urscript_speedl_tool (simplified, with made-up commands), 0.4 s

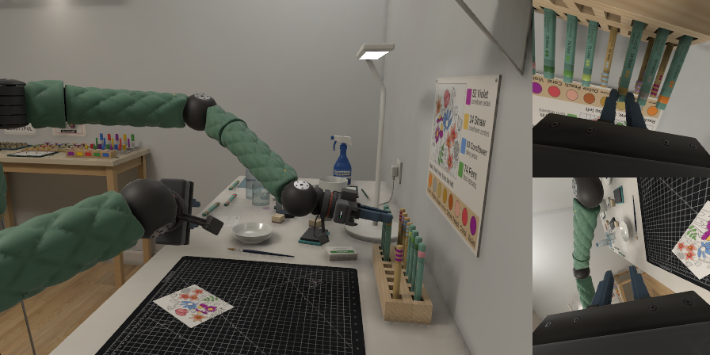R -143 252 780, 16 34 93, -5 94 -34, 28. L 283 307 936, 97 16 -17, 17 0 99, 16. Base. Camera 457, 0 22 97, 100 0 0

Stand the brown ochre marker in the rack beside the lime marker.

right: speedl(in_tool([0.000, 0.000, 0.000, 0.00, 0.00, 0.00]), a=5)
right: rq_move(189)
left: speedl(in_tool([0.000, 0.000, -0.010, 0.00, 0.00, 0.00]), a=5)
left: rq_move(185)
set_base([0.000, 0.000, 0.000])
